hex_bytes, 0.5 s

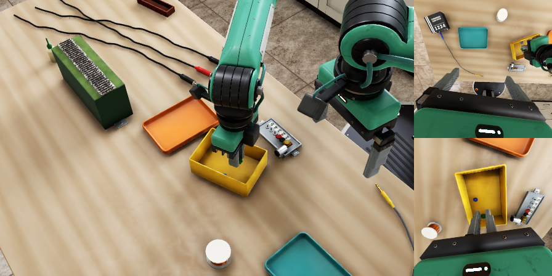R 6 819 587, 0 100 -1, 49 1 87, 13. L 165 578 438, 0 100 0, -48 0 88, 110. Camera 886, -5 79 62, 100 7 0

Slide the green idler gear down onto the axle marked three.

751CE77E87FC7FCB36EBE7FE8047FE800800800000
